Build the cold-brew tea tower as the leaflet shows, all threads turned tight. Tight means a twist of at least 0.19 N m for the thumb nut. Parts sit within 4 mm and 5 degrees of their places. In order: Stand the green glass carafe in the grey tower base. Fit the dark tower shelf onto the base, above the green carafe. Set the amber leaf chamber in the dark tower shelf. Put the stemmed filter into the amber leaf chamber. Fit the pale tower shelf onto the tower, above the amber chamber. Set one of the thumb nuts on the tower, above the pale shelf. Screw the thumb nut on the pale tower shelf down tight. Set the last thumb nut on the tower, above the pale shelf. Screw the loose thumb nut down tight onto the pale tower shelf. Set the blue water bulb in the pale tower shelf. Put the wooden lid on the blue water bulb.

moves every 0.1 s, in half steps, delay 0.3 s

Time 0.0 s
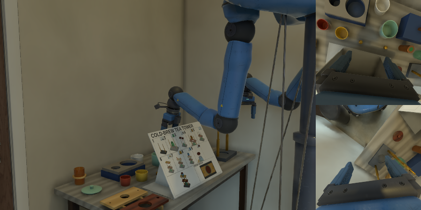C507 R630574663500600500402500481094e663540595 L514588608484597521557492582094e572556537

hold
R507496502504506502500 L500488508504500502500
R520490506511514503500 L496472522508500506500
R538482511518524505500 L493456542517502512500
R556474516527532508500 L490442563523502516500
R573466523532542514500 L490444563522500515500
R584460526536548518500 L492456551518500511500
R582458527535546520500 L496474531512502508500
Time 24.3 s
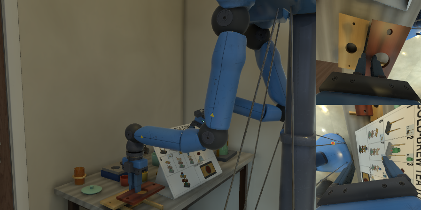C507 R543588563458591499424465556083e646550566 L477620519500600501580500441018e547557476

L432454588500474500500
L451458599500472502500
L478462608500476502500
L501466613500480500500
L516468607502482500500
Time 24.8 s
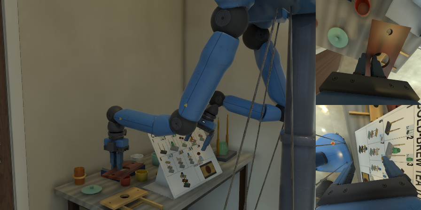C507 R543588563458591499424465556083e646550566 L456605543500600500593500463018e521546496

L522472596502486500500
L519478575500492500500
L514484550500494500500
L507492525
hold
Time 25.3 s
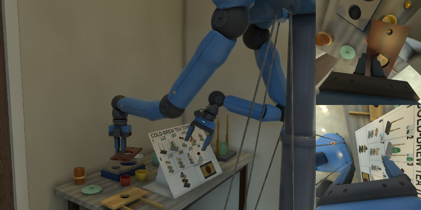C507 R543588563458591499424465556083e646550566 L459598569500600500597500477018e516536511

hold
hold
hold
hold
B501498494
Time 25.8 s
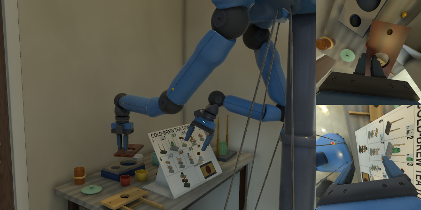C507 R543588563458591499424465556083e646550566 L460597574499600500598501479018e515533516

B503495484
B506491473
B508488463
B509484454
B510481445
B512479438
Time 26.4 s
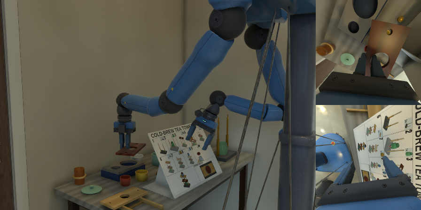C507 R545588567458591502427465559083e648550566 L463596582500600500597501475018e515533522

B513478432
B513476428
B513475424
B514475423
B514475424
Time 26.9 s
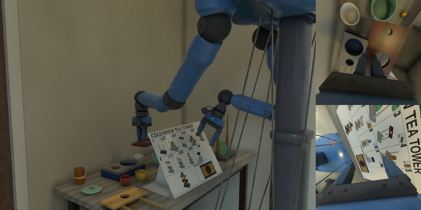C507 R562588594460591512444466575083e663550566 L486597628500600500587500452018e523533560

B514475426
B513477430
B512479435
B510481441
B509483450
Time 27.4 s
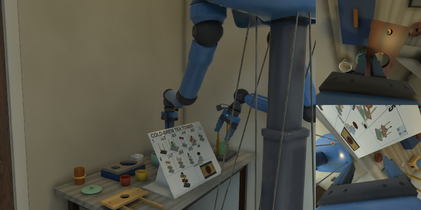C507 R587588615464591522465466587083e676550563 L522597668499600500572500430018e538533590

B508486459
B506490469
B504494479
B502497490
hold
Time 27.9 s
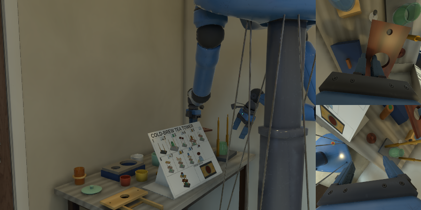C507 R611588627469591529485466593083e686550557 L559597693499600500555501417018e558533613

hold
hold
hold
hold
R507516505500502500500 L507482502500498500500
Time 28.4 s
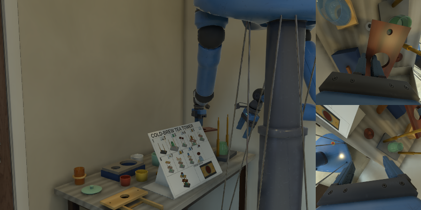C507 R615588629471591530488465593083e688550555 L566597696500600500552500415018e562533616

R511534507500506500500 L513462503500496500500
R516556510500510500500 L521438504500494497500
R521574516500512500500 L529420504500492497500
R528588521500514500500 L541408506500488497500
R530594524500516500500 L555406507499486498500
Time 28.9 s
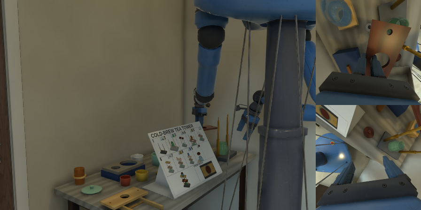C507 R616592630471591530490466593083e688549554 L567593697500600500553501415018e562533616

R528590521501516502500 L570416507499484498500
R525580518501514502500 L586434507499482498500
R520560515500512500500 L598458500499478498500
R513540510500508500500 L603478491500474500500
R505520503 L595498477498474501500
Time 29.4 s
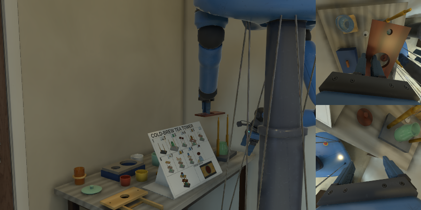C507 R623616635475591534503466594083e684549551 L581569698502600501563500422018e568528621

L579510467498476501500
L557516466498482501500
L538514474498486501500
R500500500 L520510484
L511506491500496500500
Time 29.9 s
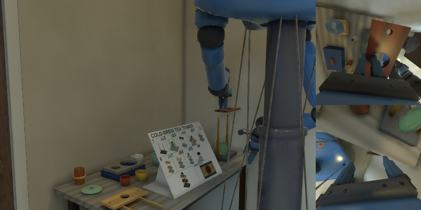C507 R626626638477591535509466594083e681550552 L606565694501600500579500439018e581525620

L505502496
hold
hold
hold
hold
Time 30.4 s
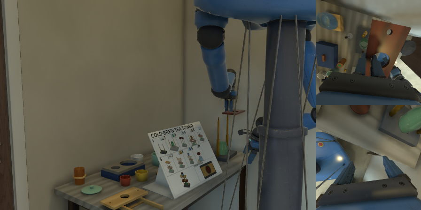C507 R626626638477591535509466594083e681550552 L612567690500600500583500445018e584526618

hold
hold
L499498498
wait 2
L500498500
hold
L497498500
L484500503
L467502507
L451502509
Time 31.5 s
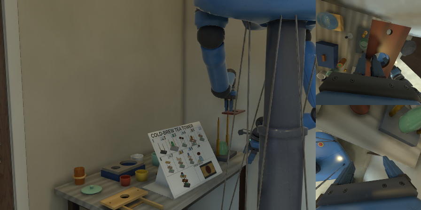C507 R626626638477591535509466594083e681550552 L612567690500600500583500445018e583526618

L442504511
L449506510
L462508508
L480510504
L493510501
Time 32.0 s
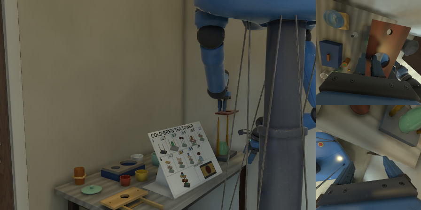C507 R626626638477591535509466594083e681550552 L601568692500600500583500445018e578528618

L499504498
hold
hold
hold
hold
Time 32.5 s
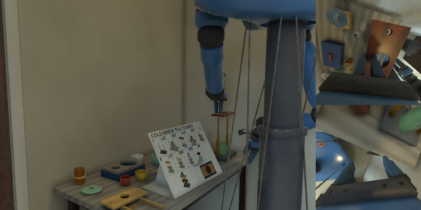C507 R626626638477591535509466594083e681550552 L597570693500600500583500445018e576529618

L500502500
L500506500
L500508500
L500510500
L502510499
L502510499
L500508500
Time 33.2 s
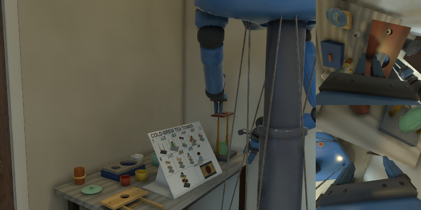C507 R626626638477591535509466594083e681550552 L597572693500600500583500445018e576529618

L499508498
L499510498
L500510500
L500510500
L500510500
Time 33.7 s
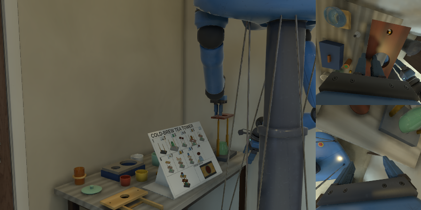C507 R626626638477591535509466594083e681550552 L597575693500600500583500445018e576530617

L502510499
L502508499
L499510498
L499510498
L500506500
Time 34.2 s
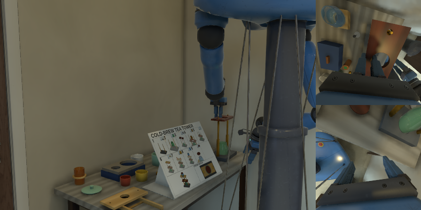C507 R626626638477591535509466594083e681550552 L597578693500600500583500445018e575530617

L500502500
hold
hold
hold
L500518500
